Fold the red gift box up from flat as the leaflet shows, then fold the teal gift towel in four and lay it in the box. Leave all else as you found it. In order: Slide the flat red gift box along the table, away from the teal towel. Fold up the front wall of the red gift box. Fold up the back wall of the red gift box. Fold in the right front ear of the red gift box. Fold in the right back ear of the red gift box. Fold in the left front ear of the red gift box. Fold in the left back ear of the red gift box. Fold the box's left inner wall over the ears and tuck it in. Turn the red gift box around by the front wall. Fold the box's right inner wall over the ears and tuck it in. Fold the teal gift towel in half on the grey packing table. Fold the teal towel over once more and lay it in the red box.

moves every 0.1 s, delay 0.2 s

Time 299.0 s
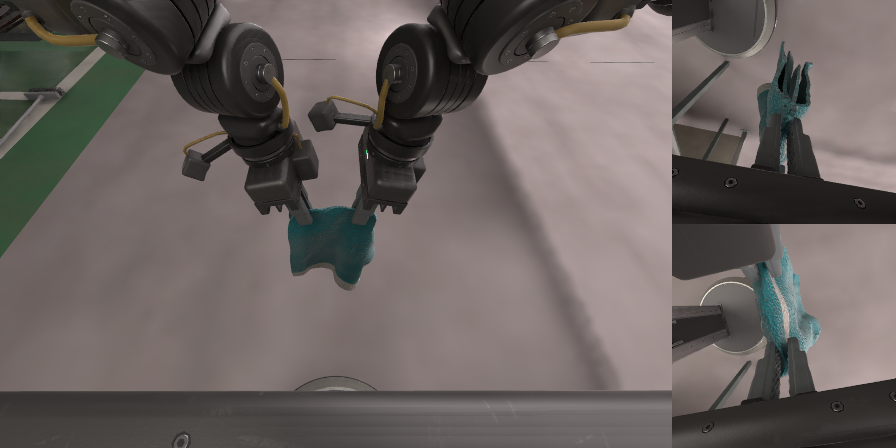C555 R510589313477597500500500600009e586513320 L490588313523597499500501600008e413514320 E500555

B515500483
B521500476
B527499469
B534499463
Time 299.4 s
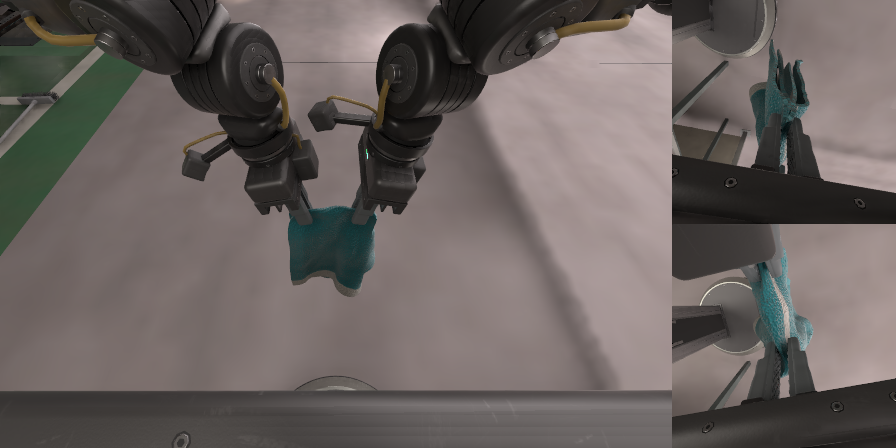C555 R510588314477597501500499600010e587513322 L490588313523597500500500600008e415514323 E500555

R502500500 L501500500 B539498457
B544498453
L501500502500501500500 B549498447
B554497443
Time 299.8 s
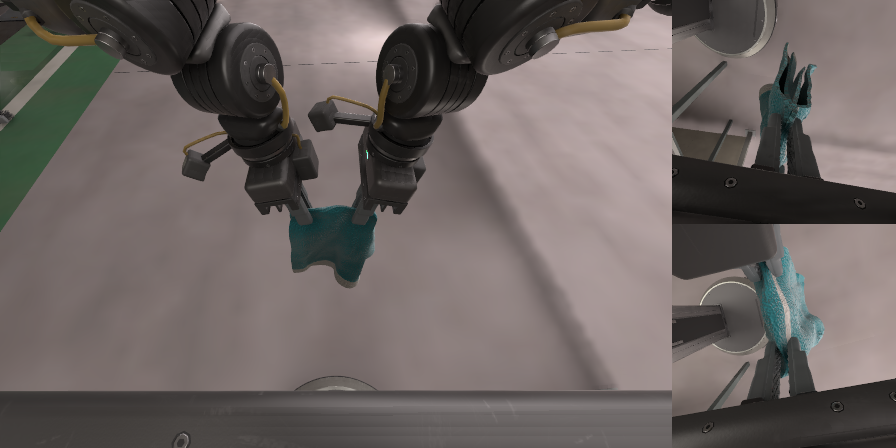C555 R510588313477597500499499600010e588513322 L490588313523597500500500600008e416514325 E500555

L501500501 B559496435
B563496431
R503500501 B566496430
B570495425
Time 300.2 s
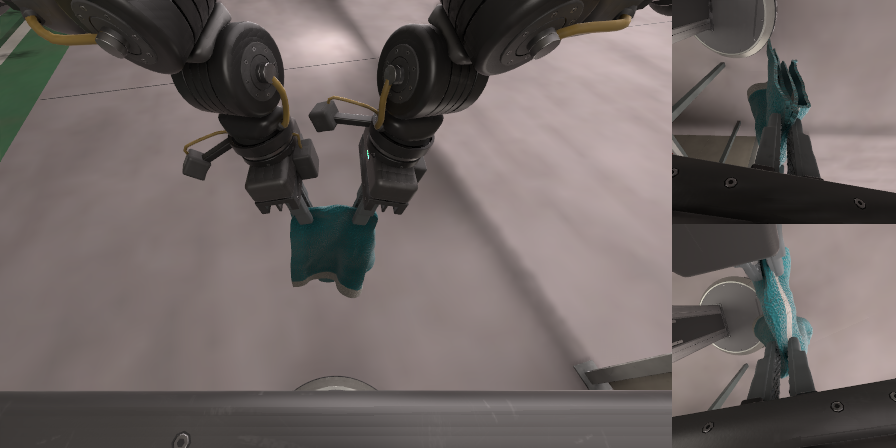C555 R510588313477597500499500600010e587514321 L491588314523597500500500600008e414514321 E500555

R501499500500501500500 B572495421
B574494420
B575494418
B577494417
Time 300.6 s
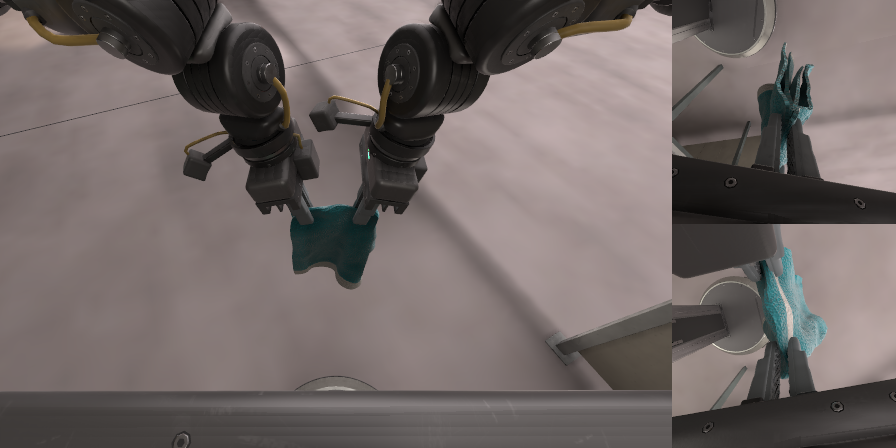C555 R510588313477597500500500600010e590513321 L491588313523597500500500600008e417514327 E500555

B577494419
B577494417
R501500499 L501500499500501500500 B578493416
B576494418
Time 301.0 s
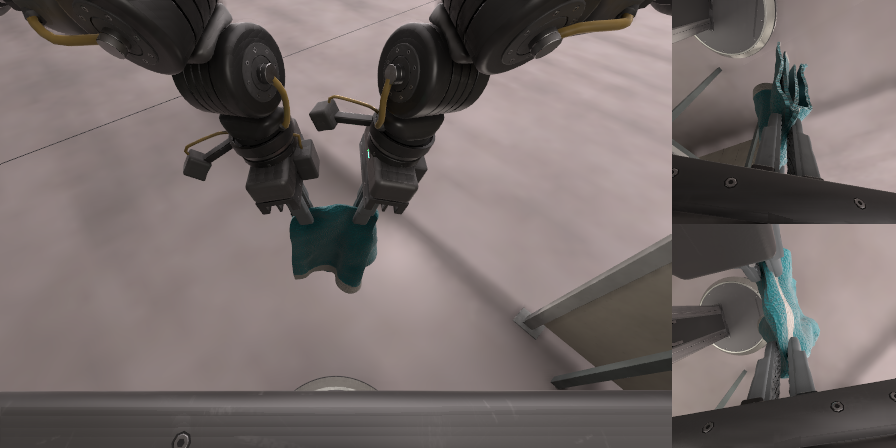C555 R510588313477597500500500600010e590513322 L491588313523597500500500600008e417514327 E500555

B575494419
L501499499 B572494422
B571494424
B568495428
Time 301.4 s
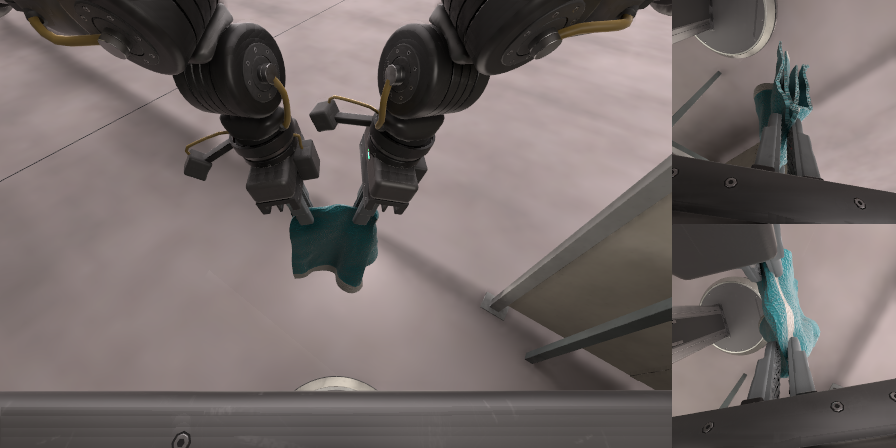C555 R510589313477597500500500600009e587513320 L491589313523597499501501600008e414514320 E500555

B564495432
L500500500 B560495436
B556496441
R501499499 B551496448
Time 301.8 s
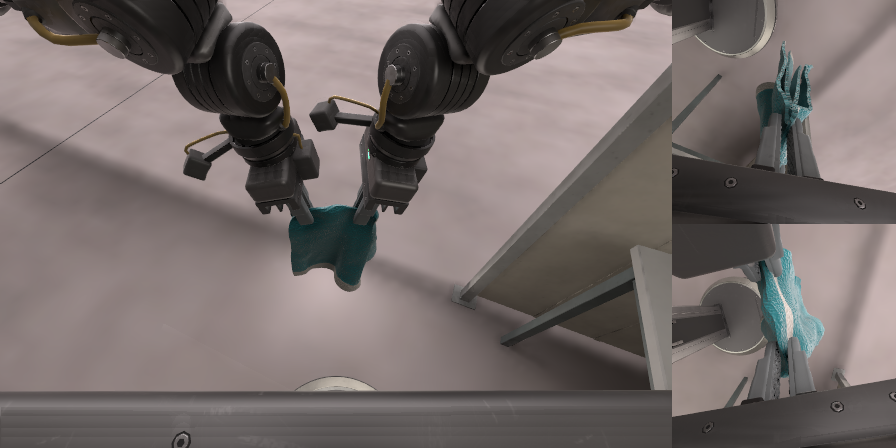C555 R510589313477597500500500600009e589513321 L491588313523597499501501600008e417514325 E500555

B546497453
B541497459
B535498467
L499499498 B530498472
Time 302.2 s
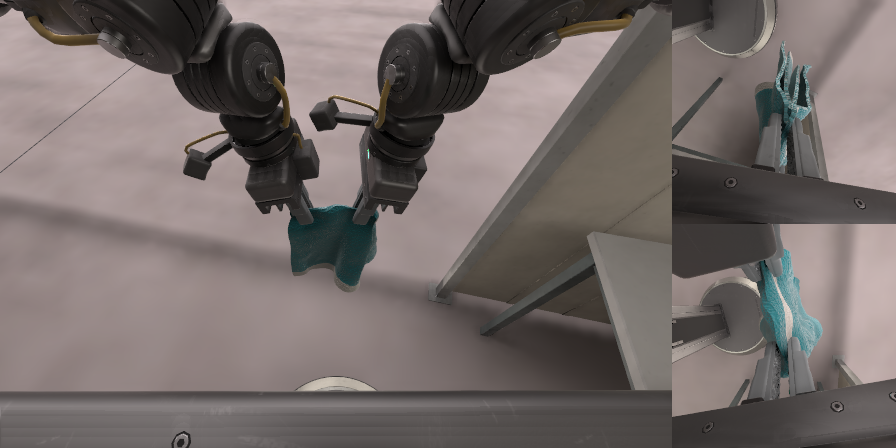C555 R510588313477597500500500600009e588513321 L490588313523597499501501600008e415514323 E500555

B523499480
R499499498 B517499487
L498499497 B511499492
R498499498
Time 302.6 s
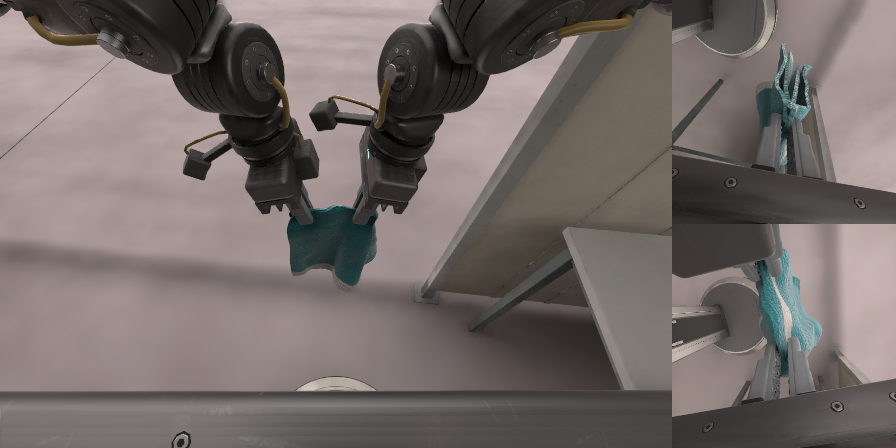C555 R510589313477597500500500600009e586513320 L490588313523597499501501600008e413514320 E500555

L499499498500500500500 B501499496
B500499490
B502499480
B503499473
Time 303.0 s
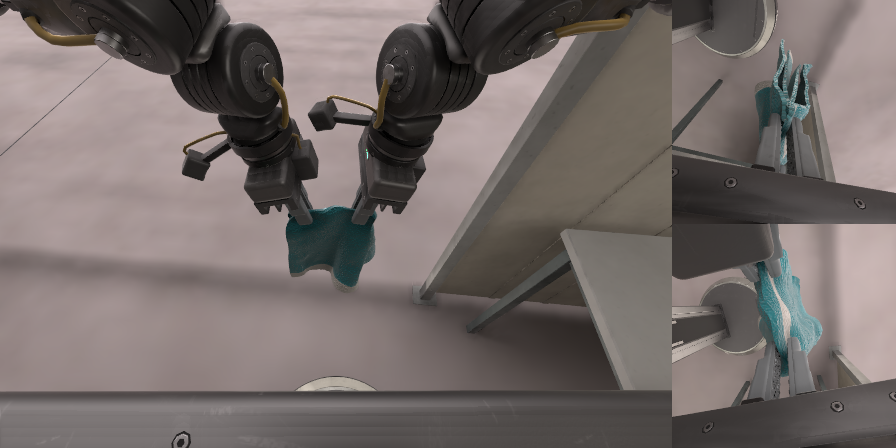C555 R510588313477597500500500600009e587513320 L490588313523597499501501600008e414514321 E500555

B504499467
R502500501 B505499463
L500500500 B506499457
B507499450
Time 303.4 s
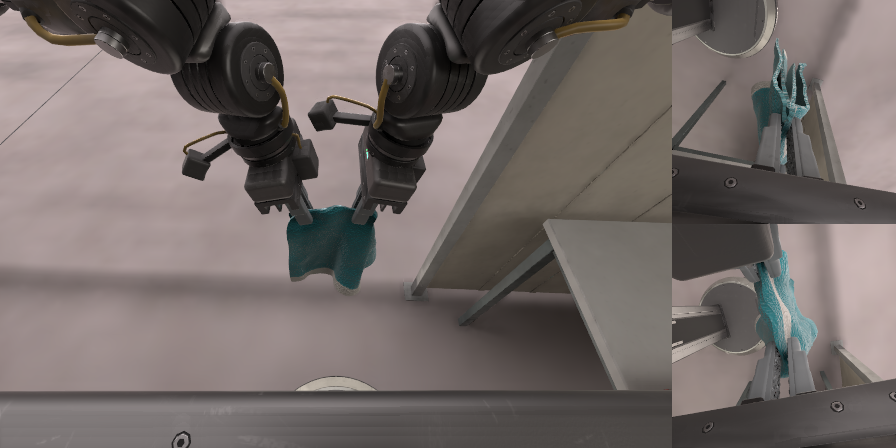C555 R510588313477597500500500600009e587513319 L490588313523597499501501600008e415514322 E500555

B507499446
R502500500 L501500500 B508499439
B508499434
B509498429
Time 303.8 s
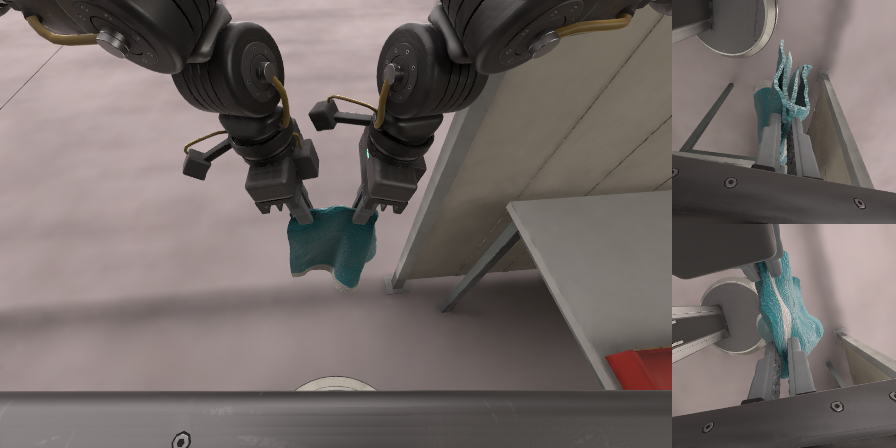C555 R510588314477597500500500600009e586513320 L490588313523597499501501600008e414514320 E500555

B510498425
B510498421
L501500500 B510498420
B510498417
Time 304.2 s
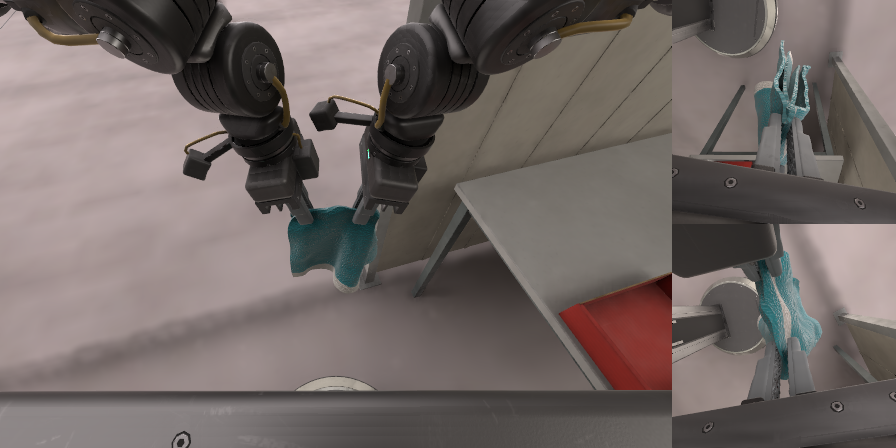C555 R510588313477597500500500600009e589513319 L490588313523597499501501600008e417514323 E500555

B511498413
B511498414
B511498411
B511498412
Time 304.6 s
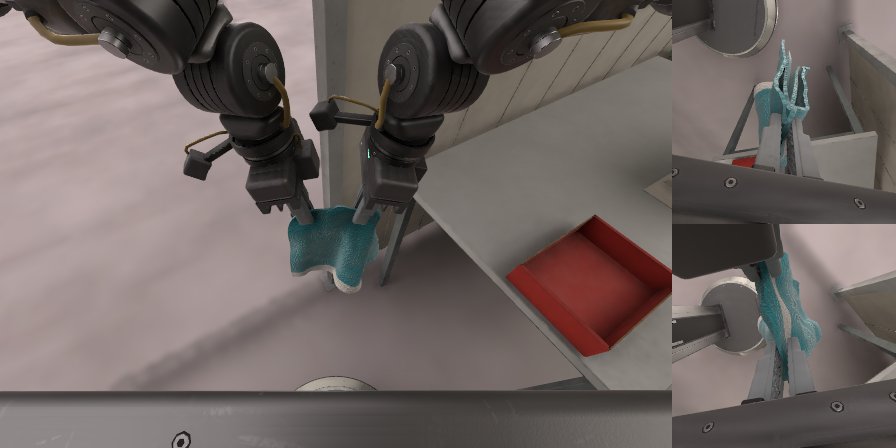C555 R510588313477597500500500600009e590513318 L491588313523597499501501600008e417514324 E500555

B511498412
B511498414
B510498417
B510497417
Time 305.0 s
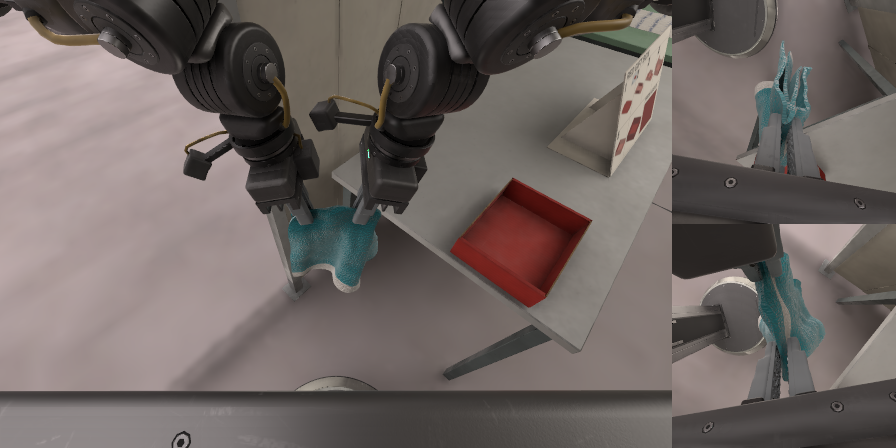C555 R510588313477597500500500600009e589513318 L491588313523597499501501600008e417514323 E500555

B509497420
B509497426
B509497429
B508497433
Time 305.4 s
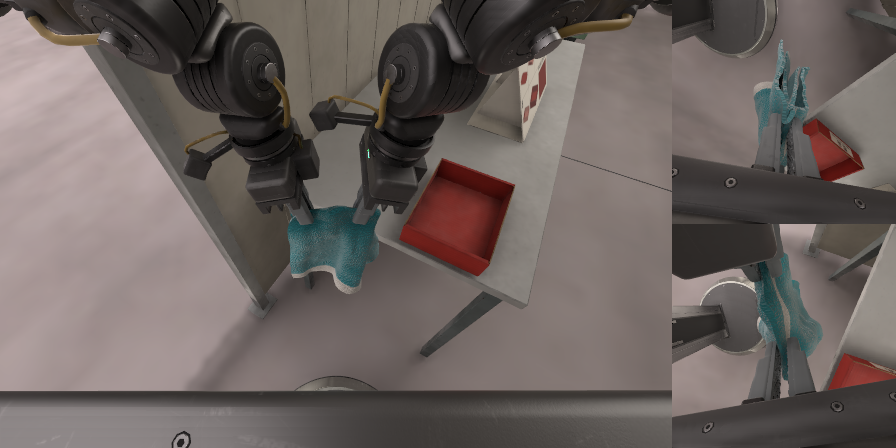C555 R510588313477597500500500600009e589513318 L490588313523597499501501600008e416514323 E500555

B507497440
B506497444
B505497449
B504497454
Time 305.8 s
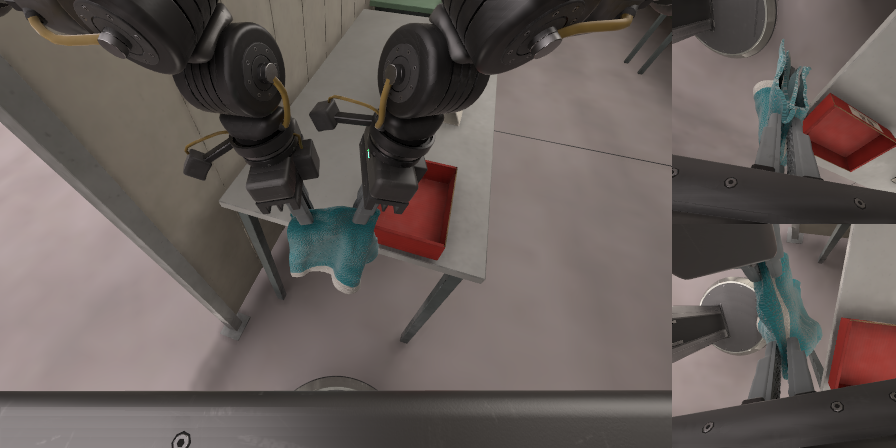C555 R510588313477597500500500600009e586513320 L490588313523597499501501600008e414514320 E500555

B503497461
B502497467
R499500500 B501497474
B501497480
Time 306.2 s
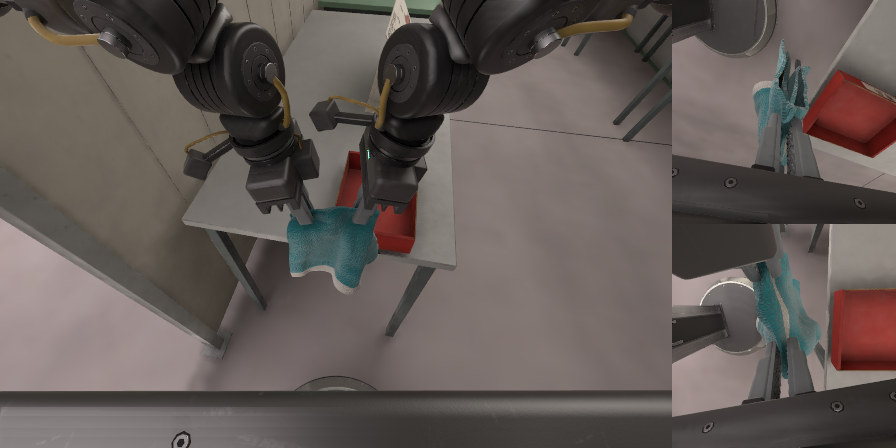C555 R510588313477597500500500600008e587513320 L490588313523597499501501600008e414514321 E500555

R499500499500500500500 L498499499 B500497487
hold
R499500500
hold
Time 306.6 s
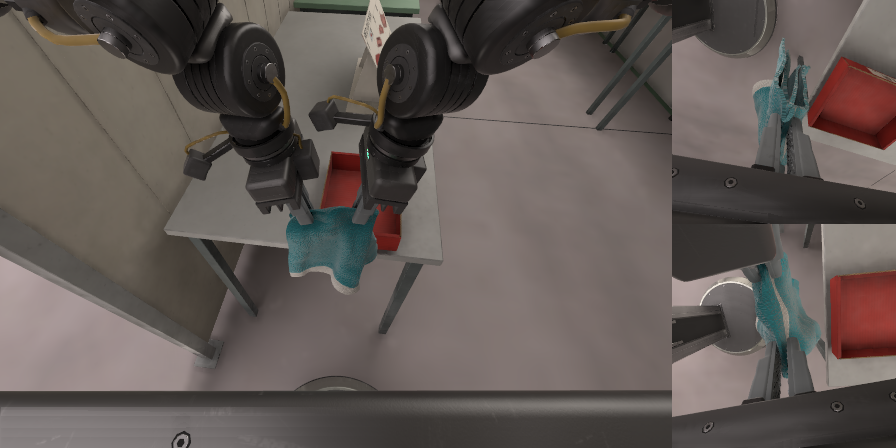C555 R510588313477597500500500600008e586514320 L490588313523597499501501600008e413514320 E500555

L499500500
hold
hold
hold
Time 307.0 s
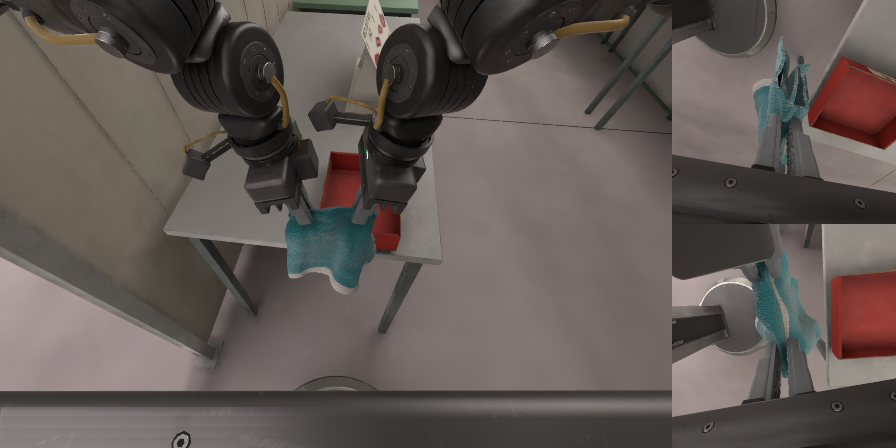C555 R510588313477597500500500600008e586514321 L490588313523597499501501600008e414514320 E500555

hold
B500500500
hold
hold
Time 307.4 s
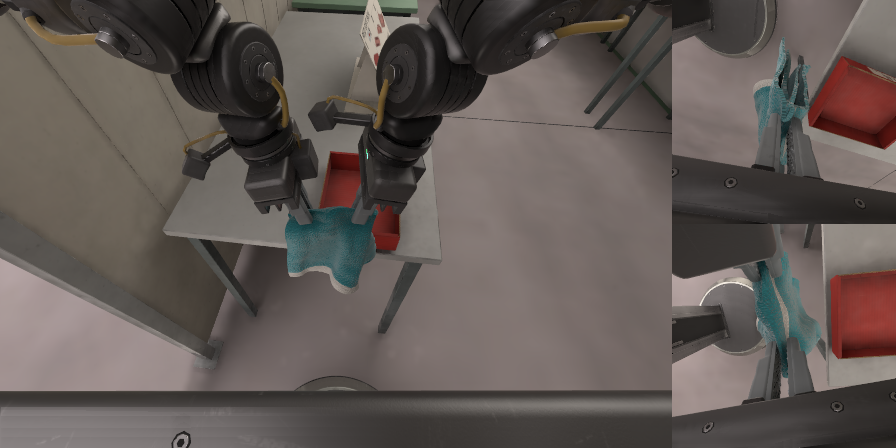C555 R510588313477597500500500600008e586514321 L490588313523597499501501600008e413514320 E500555

hold
hold
hold
hold
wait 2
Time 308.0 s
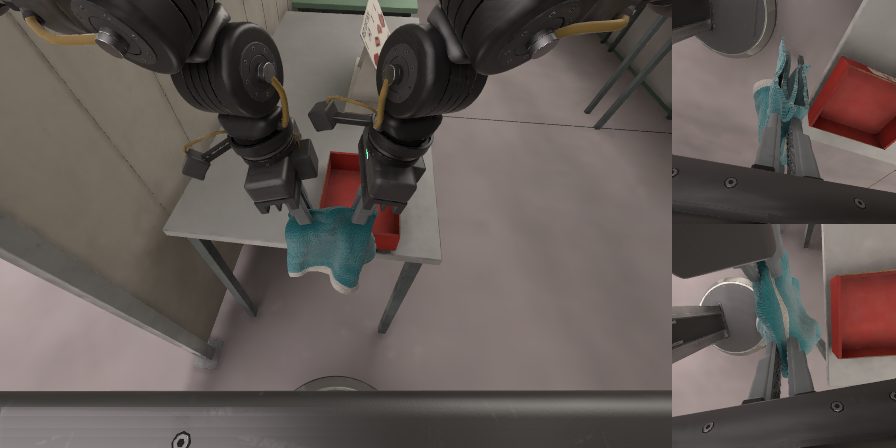C555 R510588313477597500500500600008e586514321 L490588313523597499501501600008e413514320 E500555

hold
hold
hold
hold
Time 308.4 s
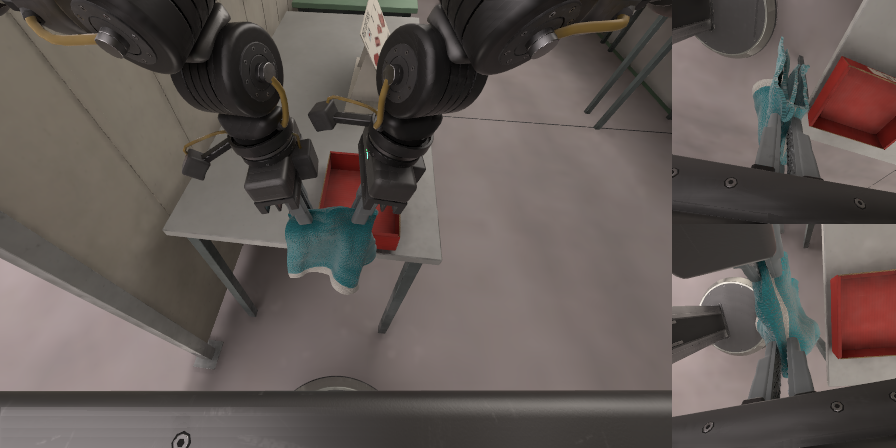C555 R510589313477597500500500600008e586514320 L490588313523597499501501600008e413514320 E500555

hold
hold
R500509500498500500500 L499509500498500500500
R499517499496500500500 L498517499496500500500
R499524499495500500500 L498524499495500500500
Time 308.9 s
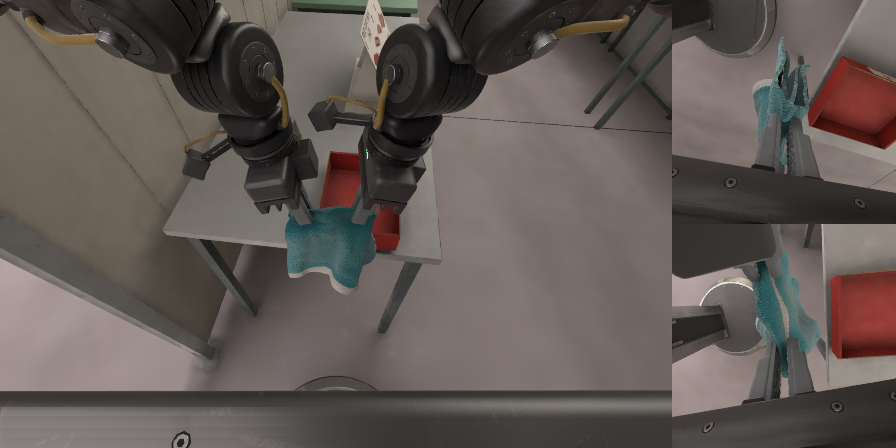C555 R510589314477597500499500600008e586514321 L490589313523597499500501600008e413515321 E500555

R499524500495501500500 L498524500495501500500
R500524500495501500500 L498524500495500500500
R500523499494500500500 L497523499495500501500
R500523499495500500500 L497524499495500501500
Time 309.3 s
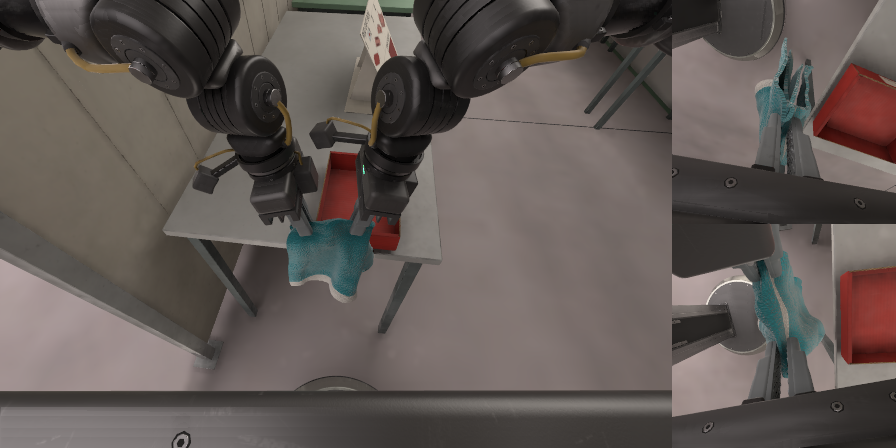C555 R509598313477597493500507600008e586522324 L490598313523597492501508600008e413523323 E500555

R499524499495500499500 L497524499494500501500
R500524499495500499500 L497524500494500500500
R500522499495500499500 L497522500495500500500
R500515499496500500500 L497515499497500500500
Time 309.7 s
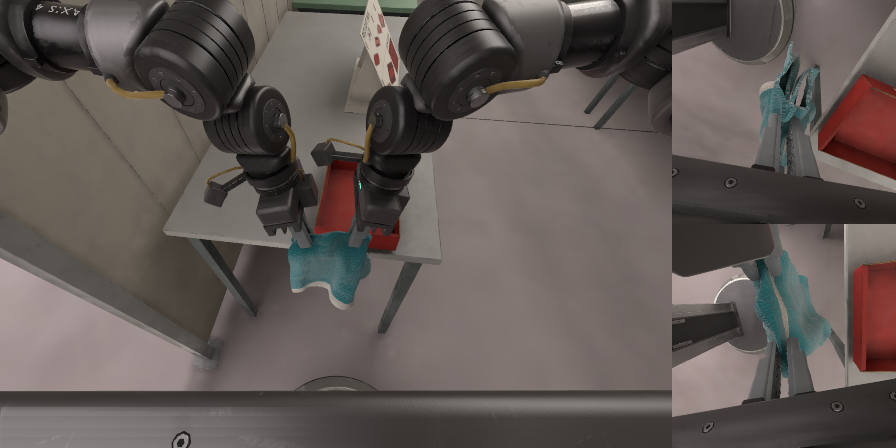C555 R509607313477596486500514599008e585531327 L489607313523596486500515599008e412531326 E500555

R501507499 L498506499
hold
hold
hold
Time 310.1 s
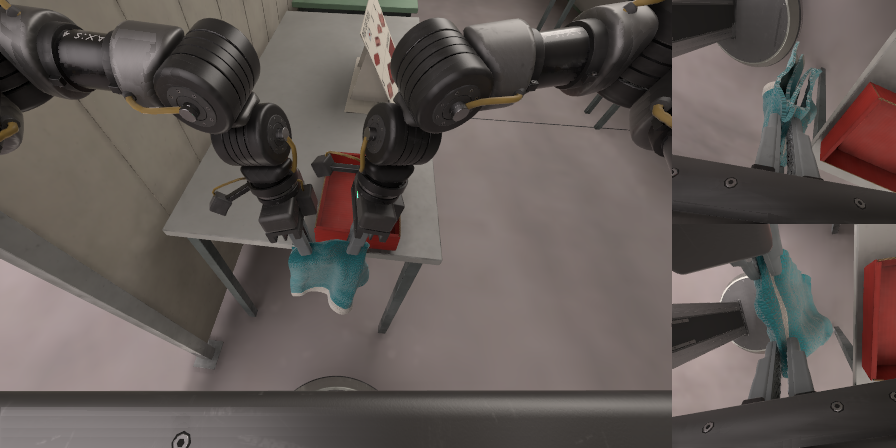C555 R508611313477596483500517598008e585534327 L489611313523596483500517599008e412535326 E500555

hold
B506500491
B518500475
L501500501 B530499461
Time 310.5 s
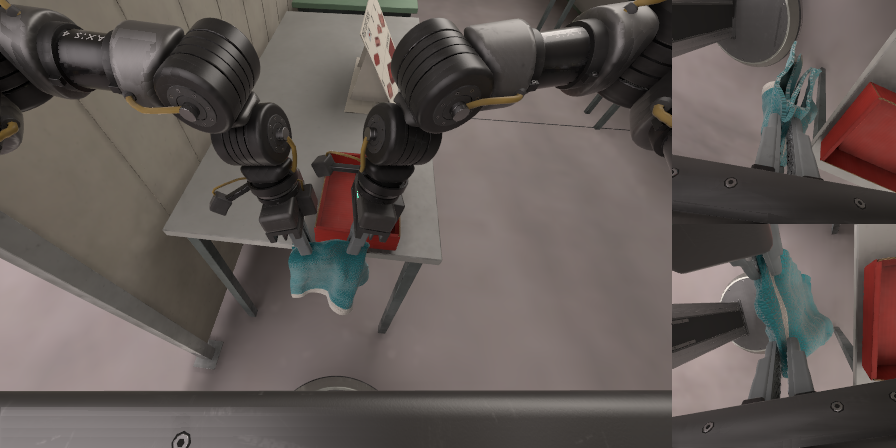C555 R509611313477596483500517599008e585535328 L489611313523596484500517599008e412535327 E500555

R505501505 B534499458
B527499467
R501499500500501499500 B515500484
R498497493 L496497494 B512500497
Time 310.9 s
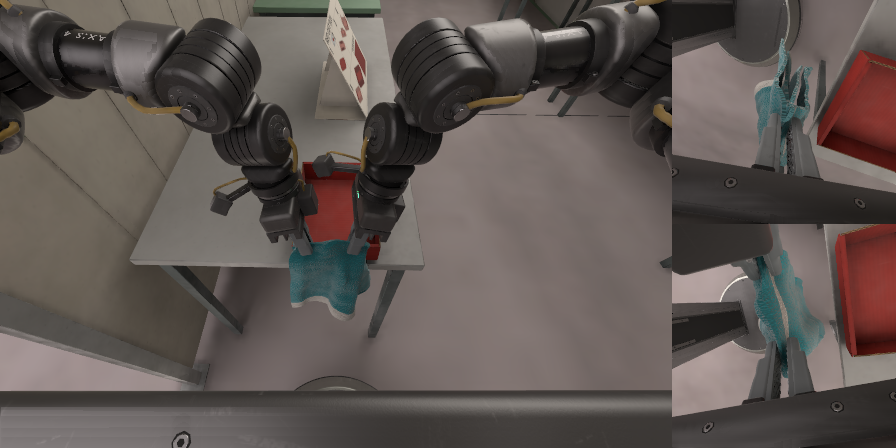C556 R508612312477596483500518598008e584534325 L489612312523596482500518598008e412535324 E500555

B522500500
B537500499
R503503507499500500500 B549500502
B553500502
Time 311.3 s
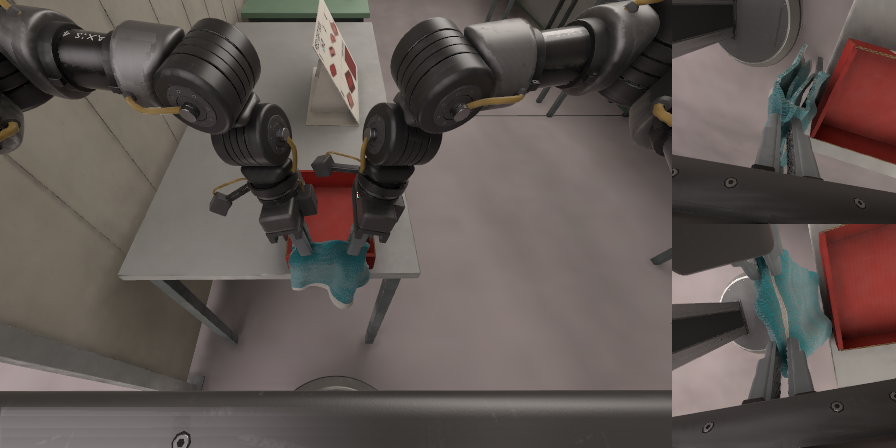C555 R509610314478596485500516599008e586535329 L489610314523596484500516599008e413535329 E500555

B549501502
B536501503
R499495490 B518501502
hold
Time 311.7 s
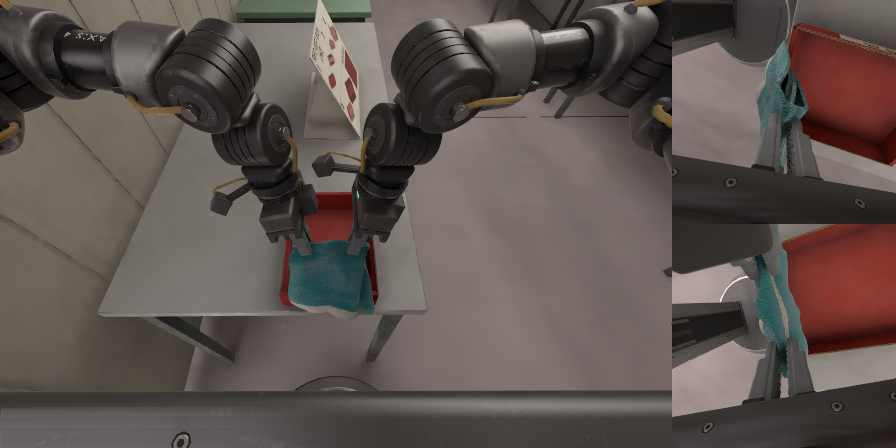C556 R508612311477596482500519598008e585534323 L489612311523596482500519598008e412535322 E500555

hold
hold
hold
hold
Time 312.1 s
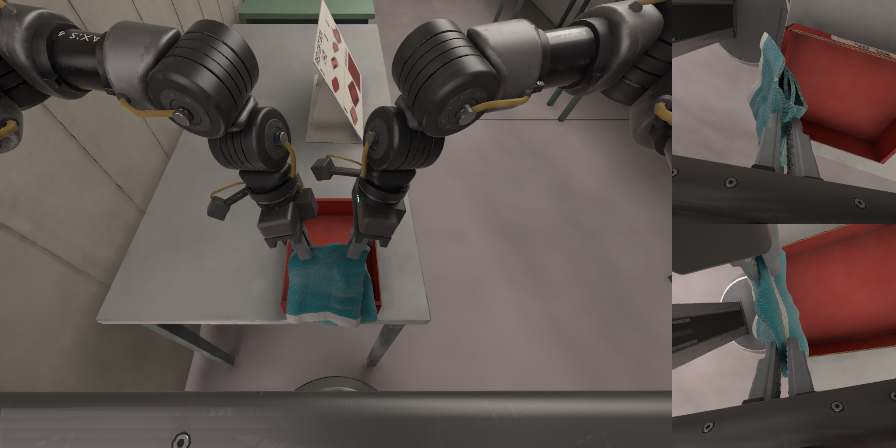C555 R508611311477596484500517599008e584534328 L489611311523596484500517599008e412534327 E500555

hold
hold
hold
hold
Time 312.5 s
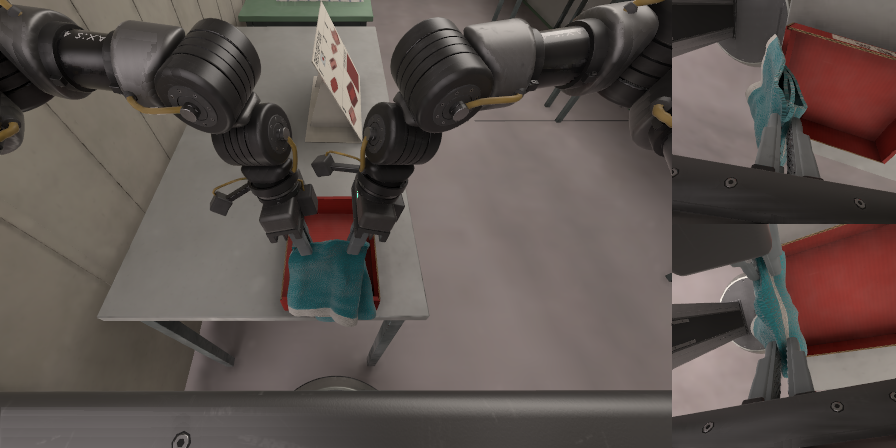C556 R509612312477596482500518598008e585534325 L489612312523596482500518598008e412535324 E500555

hold
R500501502 L500501502 B500500500
hold
hold
